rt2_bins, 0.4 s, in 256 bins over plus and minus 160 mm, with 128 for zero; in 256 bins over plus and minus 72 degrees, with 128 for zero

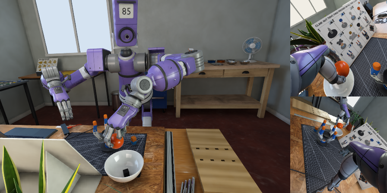R 416 -258 171, 0 -1 -100, 70 71 -1, 96, tips 15 -12 123, 21 106 124, 4 106 125, -13 107 122. L 598 49 151, -6 -17 -98, -88 47 -3, 49, tips 15 -15 124, 24 -78 125, 7 -78 125, -10 -42 57. Base. Camera 1081 223 479, -94 -11 -32, -11 99 -4

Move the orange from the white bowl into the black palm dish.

0 128 128 128 128 128 128 0 128 128 128 128 128 128 128 128 128 128 128 128 94 107 173 133 117 132 164 128 128 128 128 128 128 128 128 128 128 127 127 128 128 128
